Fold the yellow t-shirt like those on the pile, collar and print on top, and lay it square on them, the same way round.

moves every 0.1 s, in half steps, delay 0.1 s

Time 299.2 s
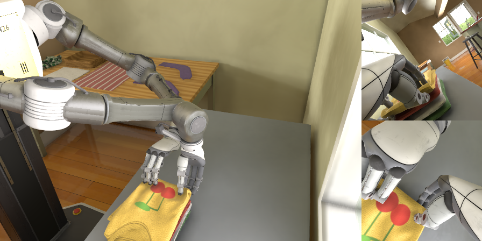C532 R494654400473579445535562571019t516533634i525568635m507568635r488568631e421569389 L468654413472577442534564569018t516467635i525432635m507432635r488432631e452606530

Ri500503500m500504500 Li500496500m500496500r500496500
Ri500503500 L498496499
Lt500502500
hold
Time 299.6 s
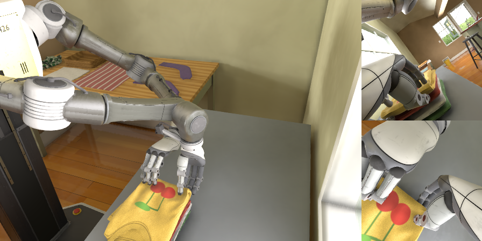C532 R494654400473579445535562571024t515530634i525571635m507571635r488572631e421569388 L468654413472577442534564569023t515469634i525429635m507429635r489429631e452606530

hold
Rt499496500i500503500m500503500r500503500 Lt500503500i500497500m500497500r500497500
R494496500
hold
Rt500499500
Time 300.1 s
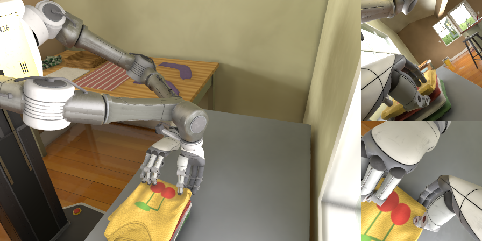C532 R494654400473579445535562571031t515527634i525574635m507574635r488575631e421569388 L468654413472577442534564569030t515473634i525426636m507426635r488425631e452606530

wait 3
L498498501
R495496503 L499498504
R496496505i500501500r500501500 L500498506
R499494510502500499500 L501496511t500501500r500499500
R502494515 L504494516t500501500r501500500
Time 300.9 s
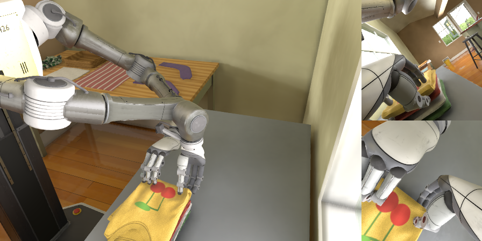C532 R494653401473579445535562571032t515526634i525574635m507575635r488575631e421569389 L468654413472577442534564569031t515473634i525425636m507425635r488425632e452606530

R503492518505500497500m500501500 L507492519502500499500i500499500m500499500r500499500
R502490520505500497500 L507490519504500499500r500500499
R503486518507500496500t500499500 L507488519505500497500t500501500r500499500
R502486520507500496500 L507488519505500497500e511480512
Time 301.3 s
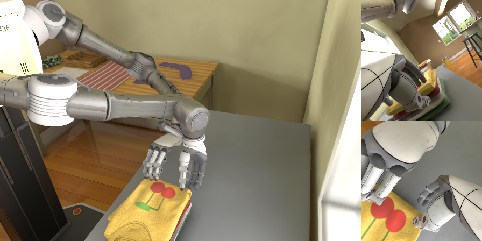C532 R496653405474581447536559572033t515526634i525575635m507576635r488576631e421569393 L470653417472578443534563570033t515474634i525425636m507425635r489424631e452604533

R502484520510500495500i500501500r500501500 L506486521507500498500
R502482520510500495500 L506484521507500496500
R503478518512500493500t500499500m500501500e505486491 L508478521510500495500t500501500i500499500m500499500
R502474520514500494500 L506474521512500493500t500501500
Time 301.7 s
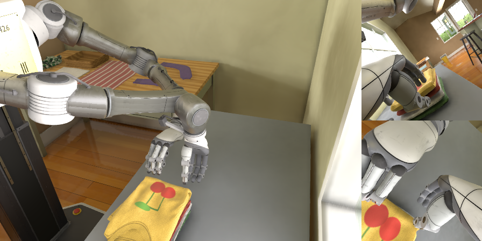C532 R498650409476584451537554575034t514526634i525576635m507576635r488577631e422568392 L472651421473580446535560572034t514474634i525424636m507424635r489423631e454599537

R505470518517500493500 L505470518517500493500r500499500
R504468514517500491500 L503468518519500491500
R503468509519500491500i500501500r500501500 L502464513519500491500
R500466506519500491500 L499464510519500491500
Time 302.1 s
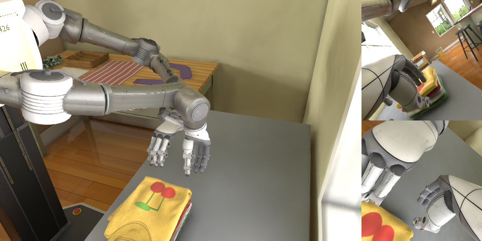C532 R500645413481590461540543581035t514525634i525576635m507577635r488577631e422564386 L474646426479587456538549578035t514475634i525424636m507423635r489423631e458590541

R499466502519500491500 L496464507519500491500
R501464498519502491500 L495464503519500491500
R501464496519502491500t500499500m500501500 L493464502522500490500t500501500i500499500m500499500r500499500e525442493
R501462496519502491500 L491462502522498488500e526436489
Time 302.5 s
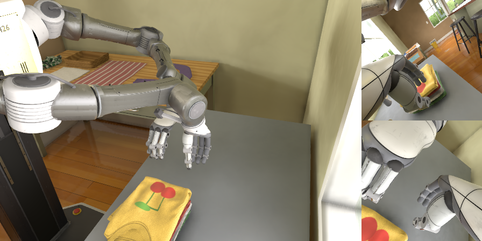C532 R502639415487596474542529586036t514525634i525577635m507577635r488578631e420562375 L474639429485594468541535584035t514475634i525424636m507423635r489422632e463579543

R501462496520502489500 L489460501524498489500
R501462496522502490500 L489460501524498489500
R502464494519502491500t500499500i500501500r500501500 L490462499524498490500
R500466492517504493500 L490466499522498490500
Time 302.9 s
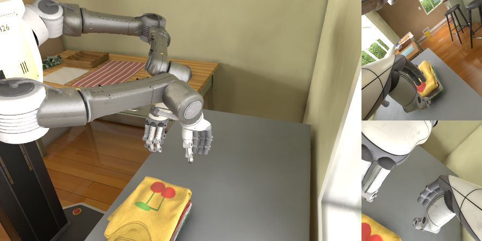C532 R503631415494599488545514588037t514524634i525577635m507578635r488578631e417561366 L473632430493599484542517589037t514476634i525423636m507422635r489421632e468566541

R499472496514502494500e491498481 L492472500519498491500
R499478498512502495500 L492478500514498494500
R499484498507502496500 L494486500509498497500
L494492498
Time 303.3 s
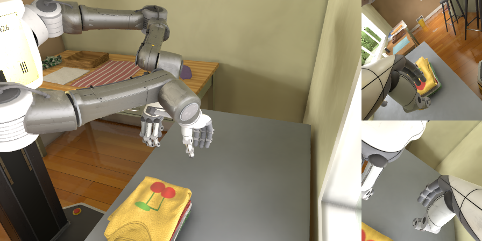C532 R504626414499600498547502588038t514523634i525578635m507578635r488579631e414561360 L473626431499600498541502591037t514476634i525423636m507422635r489421632e470559538

R496496499502500499500
hold
hold
hold
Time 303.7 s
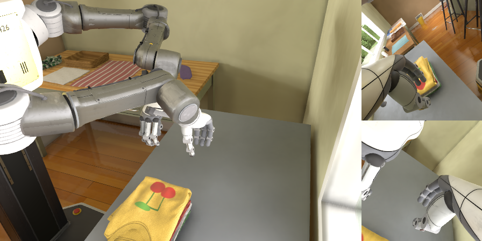C532 R504625414500600500547500588038t514523634i525578635m507578635r488579631e414561359 L472625431500600500541501591037t514476634i525423636m507422635r489421632e470558537

hold
R496498499 L496498499
R498498499 L497498497
hold
R496498499
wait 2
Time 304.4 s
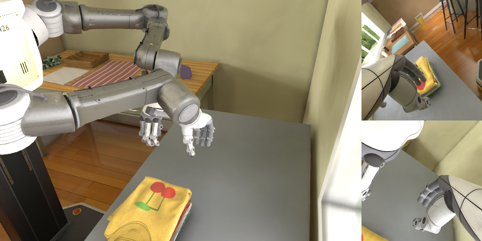C532 R505625414500600500547500588038t514523634i525578635m507578635r488579631e414561359 L472625430500600499541501591037t514476634i525423636m507422635r489421632e471558537

Rm500501500 Lt500501500i500499500m500499500
R495496496t500499500i500501500m500502500r500501500 Lr500499500
R490492491500502500500 L498496501t500502500i500499500m500499500
R486490483500506500500i500501500 L499494504500498500500i500499500
R478486475500508500500t499497500i500503500m500503500r500503500 L498492506500496500500t500502500i500498500m500498500r500498500
R472482467500510500500t500498500i500501500m500501500r500501500 L500492508500494500500t500501500i500499500m500499500r500499500
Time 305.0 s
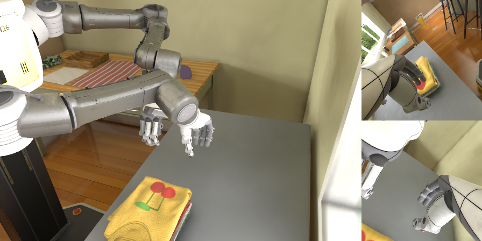C532 R503624413500600500549500587040t514523634i525579635m507580635r488580631e413560357 L473625431500600499540501592040t514477634i525421636m507421635r489421632e470558538

R467476457500514500500t499495500i500504500m500504500r500504500 L501492511500492500500t499504500i500496500m500496500r500496500
R464474452500516500500t500499500i500501500m500501500r500501500e465476441 L500492513501490498500t500501500i500499500m500499500r500499500
R459472448500518500500t499496500i500504500m500504500r500504500e464478441 L502490515502490501500t499504500i500496500m500496500r500496500
R456472445500518500500t500499500i500501500m500501500r500501500e461480442 L502488515500490500500t500501500i500499500m500499500r500499500
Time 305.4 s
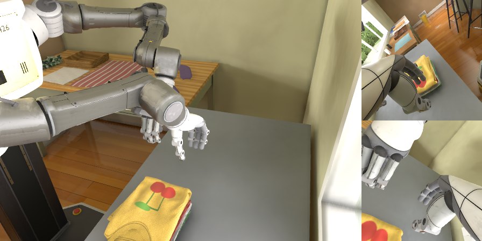C532 R498621406500600500556500583046t513519634i525582635m507582635r488583631e406557345 L473624432500600499536501593045t514480634i525419636m507419635r489418632e469557541

R454474444500518500500t499496500i500504500m500504500r500504500e455482442 L504488516500490500500t499504500i500496500m500496500r500496500
R454478444500518500500t500499500i500501500m499500500r500501500e454484446 L502490515500488500500t500501500i500499500m500499500r500499500
R454480444502516501500t499496500i500504500m499504500r500504500e452488450 L504490516500488500500t499504500i500496500m500496500r500496500
R454482444501516502500t500499500i500501500m500501500r500501500e453488454 L504490516500490500500t500501500i500499500m500499500r500499500
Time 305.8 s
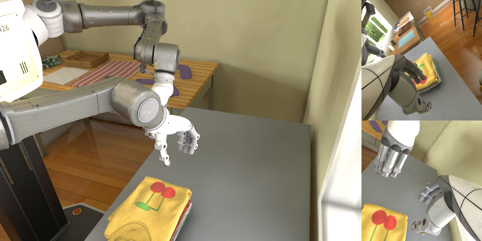C532 R490616395501600499566500575052t513517634i525585635m507586635r488586631e396552332 L474622436500600500529500596050t513483634i525416636m507416636r489415632e468555545

R454484444499516502500t499496500i500504500m500504500r500504500e454488459 L504488514501490498500t499504500i500496500m500496500r500496500
R454488446500516500500t500499500i500501500m500501500r500501500e451490460 L504488514501490498500t500501500i500499500m500499500r500499500
R454488446500516500500t499496500i500504500m500504500r500504500e449492462 L504488516500490500500t499504500i500496500m500496500r500496500
R452490446500516500500t500499500i500501500m500501500r501501500e448492463 L501490517500490500500t500501500i500499500m500499500r500499500
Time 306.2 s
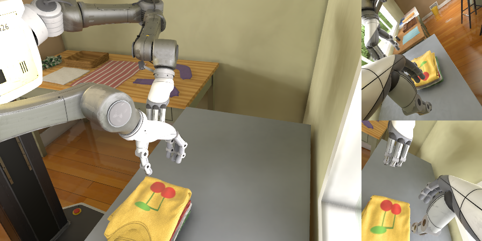C532 R480612382500600500575500566059t512513634i525588635m506589635r488589631e385549323 L476619439500600500520500598057t513486634i525412636m507412636r489412632e466553548

R452488446500516500500t499496500i500504500m500504500r501504500e444492464 L502490515500490500500t499504500i500496500m500496500r500496500
R449488447500516500500t500498500i500501500m500501500r500501500e443488466 L504490516500490500500t500501500i500499500m500499500r500499500
R449488447499516502500t499495499i500505500m500504500r500505500 L504488516500488500500t499504500i500496500m499496500r500496500e495486509
R449492449501516502500t500498500i500502500m500502500r500502500 L503488518502488501500t500502500i500499500m499499500r500499500e495484509
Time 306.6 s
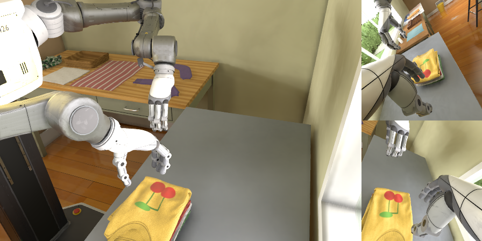C532 R470610371501600500583499556065t512510634i525591635m506592635r489592631e372547315 L477618442500600499513501599063t512489634i525409636m507409636r489409632e465552552

R449490447500514500500t499496500i500505500m500505500r500505500 L504486516500490500500t499505500i500495500m500495500r500495500
R447498448500514500500t500499500i500501500m500501500r500501500 L504492516500490500500t500502500i500498500m500498500r500498500
R449492449500514500500t499496500i500504500m500504500r500504500 L506488516500490500500t499505500i500495500m500495500r500495500
R448494451499514502500t500498500i500502500m500502500r500502500 L504490516500490500500t500503500i500498500m500498500r500498500
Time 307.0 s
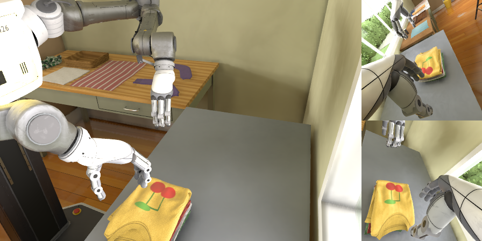C532 R459609361501600500588499547072t511507634i525596635m506595635r489596631e358544309 L478616446500600500505500600070t512492634i525405636m506405636r489405632e463549556

R448494451499514502500t499495500i500505500m500505500r500505500 L502490515500490500500t499506500i500495500m500495500r500495500
R449496453499514502500t500498500i500502500m500502500r500502500 L502490515500490500500t500503500i500497500m500497500r500497500
R455496461500510500500t499495500i500504500m500505500r500504500 L502492513500492500500t499505500i500494500m500494500r500494500
R464498468500508500500t500498500m500502500r500502500 L503492511500492500500i500497500m500496500r500497500
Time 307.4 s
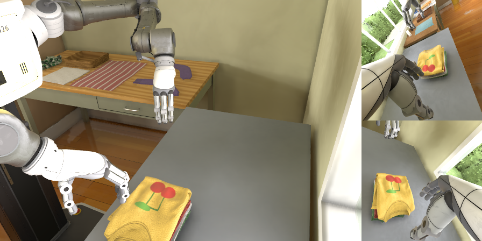C532 R450608352500600500592500539079t511503634i525599636m506599635r489600632e345542306 L479614449500600500499500600079t511497634i525402636m506402636r489401632e461547559

R472498475500506500500t499495500i499505500m500505500r500505500 L502494509t499505500i500494500m500494500r500494500
R480498483500506500500t499493500i499507500m500507500r500508500 L502496507501496498500t499507500i500493500m500493500r500493500
R488498492t499491499m500510500r500509500 Lt499509499i499491499m500491500r500491500
R493498496t499493499m500508500r500508500 Lr500493499
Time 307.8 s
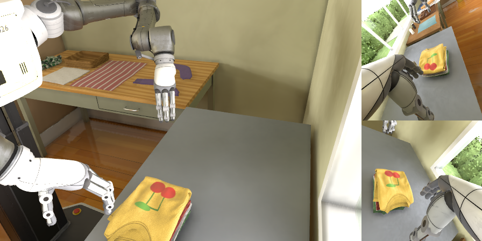C532 R443607345501600500594500533092t510497634i525605636m507605635r489606632e337540305 L480613451500600500494500600093t510504634i525393636m506394636r488394632e460547561

R496498499i500504499 L498498501
Li500499500
hold
hold
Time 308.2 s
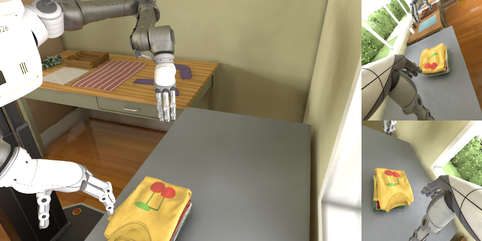C532 R442607344500600500595500532104t509490633i525611635m507612636r489614632e336540305 L480613451500600500493500600103t509510633i525387635m506388636r488387631e460547561

L498498501
hold
R499498502
L499498504
R499500502
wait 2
